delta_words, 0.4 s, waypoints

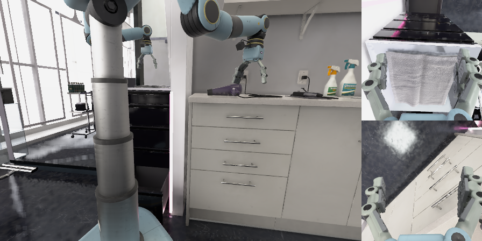R 289 -17 708, -7 100 -5, -60 0 80, 104. L -230 -118 1166, 1 100 1, -99 1 13, 98. Camera 968, 0 20 98, 100 -2 0

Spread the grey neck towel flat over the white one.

R right 0 tipaway 0 L left 9 up 5 near 32 tipnear 1 tipleft 1 open 2
